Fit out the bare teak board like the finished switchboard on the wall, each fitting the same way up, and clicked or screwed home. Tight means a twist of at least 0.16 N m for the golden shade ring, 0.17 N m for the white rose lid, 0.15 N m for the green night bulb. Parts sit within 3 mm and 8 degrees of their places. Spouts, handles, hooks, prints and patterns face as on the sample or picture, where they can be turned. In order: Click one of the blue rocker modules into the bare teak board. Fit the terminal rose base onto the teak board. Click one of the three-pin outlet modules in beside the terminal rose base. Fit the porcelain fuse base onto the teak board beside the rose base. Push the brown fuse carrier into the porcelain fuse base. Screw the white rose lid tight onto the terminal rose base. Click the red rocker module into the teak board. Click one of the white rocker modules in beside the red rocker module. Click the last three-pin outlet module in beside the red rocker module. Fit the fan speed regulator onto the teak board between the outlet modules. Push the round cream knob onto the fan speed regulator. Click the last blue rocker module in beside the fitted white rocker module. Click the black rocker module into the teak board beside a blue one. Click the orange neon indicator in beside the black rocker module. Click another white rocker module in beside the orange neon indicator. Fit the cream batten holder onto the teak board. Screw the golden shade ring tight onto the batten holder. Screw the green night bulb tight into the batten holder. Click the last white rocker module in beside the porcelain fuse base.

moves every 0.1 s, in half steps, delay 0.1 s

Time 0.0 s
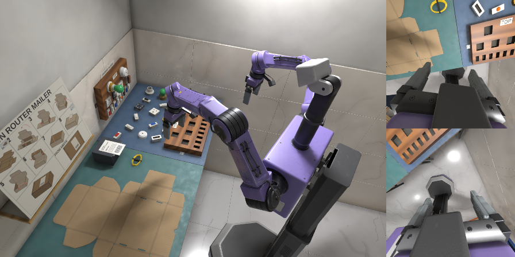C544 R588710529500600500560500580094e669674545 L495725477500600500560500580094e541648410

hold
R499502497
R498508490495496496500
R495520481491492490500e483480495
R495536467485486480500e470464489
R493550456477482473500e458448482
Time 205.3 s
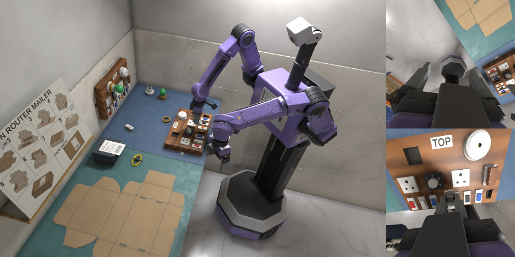C544 R526766539500600501519499598021e569642559 L540725433500600500452500588094e620648447

R534520462
R518532479
R506540492
R502542496500500500500
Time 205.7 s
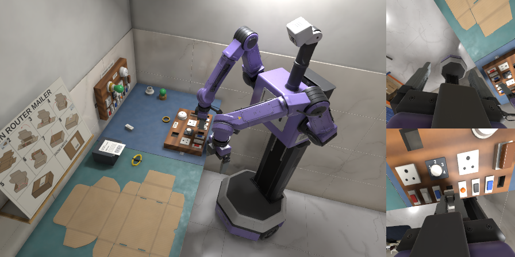C544 R532769533500600500524500597021e572643554 L540725433500600500452500588094e620648447

R501534498
R500526500
R500514500
hold
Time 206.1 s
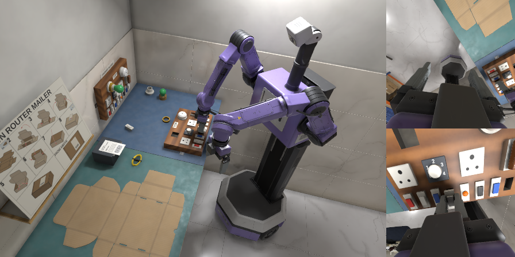C544 R532775533500600500524500597021e568646551 L540725433500600500452500588094e620648447

R500502500
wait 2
R500502500
R500504500
R499506502
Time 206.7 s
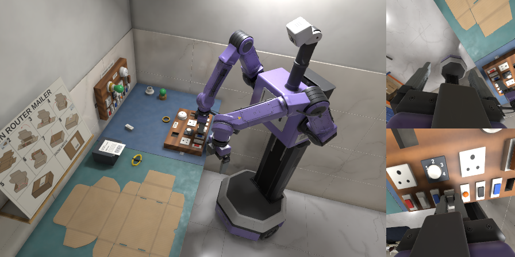C544 R532776533500600500524500597021e567646551 L540725433500600500452500588094e620648447

R499508502
R500510500
R500510500
hold
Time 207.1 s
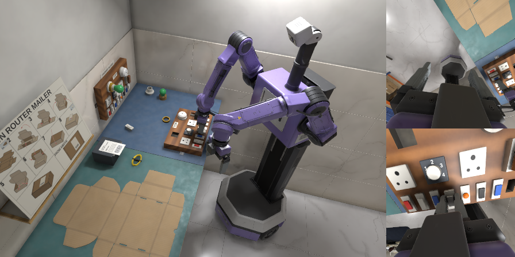C544 R532777533500600500524500597021e566647550 L540725433500600500452500588094e620648447

hold
hold
R500510500
R500518500
R500524500
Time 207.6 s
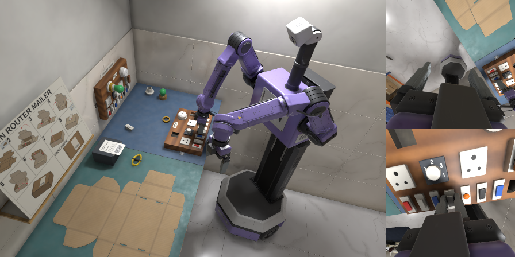C544 R532778533500600500524500597021e565647550 L540725433500600500452500588094e620648447

R502528501500498500500
R500528500
R500532500
R500528500
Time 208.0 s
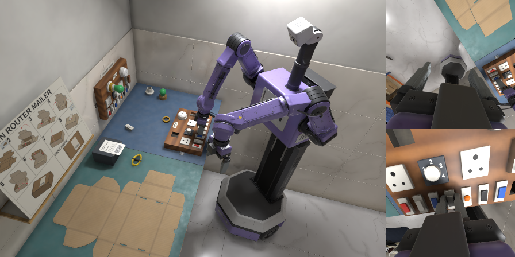C544 R532780533499600500523500597021e564649549 L541725433500600500452500588094e620648447

R500524500
R500514500
R500506500
R500504500
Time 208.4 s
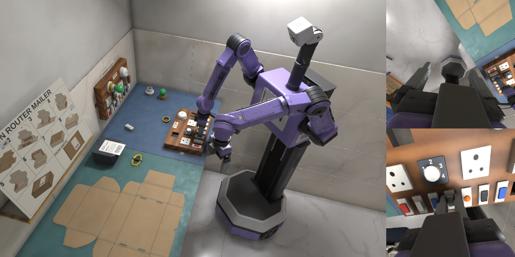C544 R532780533499600500523500597021e563649549 L541725433500600500452500588094e620648447

hold
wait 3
R502502501
R502500501
R502498501
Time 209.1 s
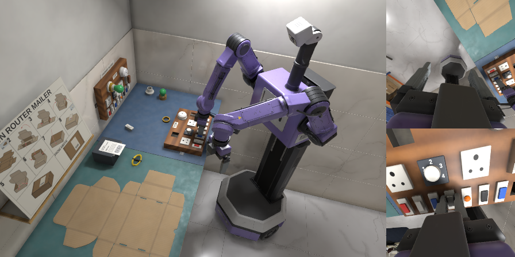C544 R532780533499600500523500597021e564649549 L540725433500600500452500588094e620648447

hold
hold
hold
R502498501501500498510
R502498501501500498508
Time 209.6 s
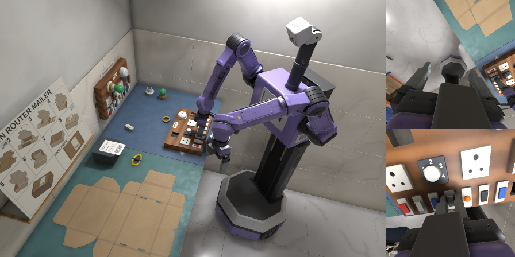C544 R532780533499600500523500597021e564649549 L540725433500600500452500588094e620648447

hold
hold
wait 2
R500486500
R498470505
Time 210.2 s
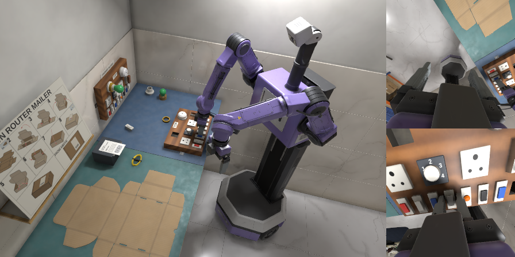C544 R532780533500600501523499597029e564649549 L540725433500600500452500588094e620648447

R485448524
R472438549
R453448578
R442468599
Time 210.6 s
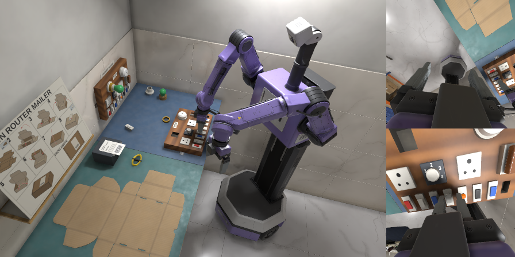C544 R531773536500600501523499597029e567645553 L540725433500600500452500588094e620648447

R434486611500500500500
R434496611
R447500592
R461500568
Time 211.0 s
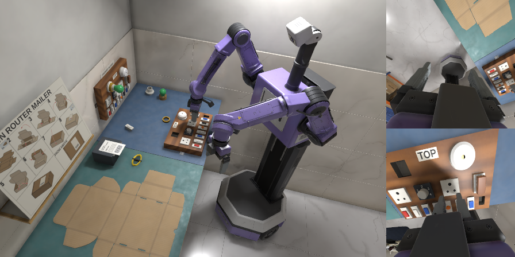C544 R522769550500600500523500597029e564643565 L540725433500600500452500588094e620648447

R478500541
hold
hold
hold
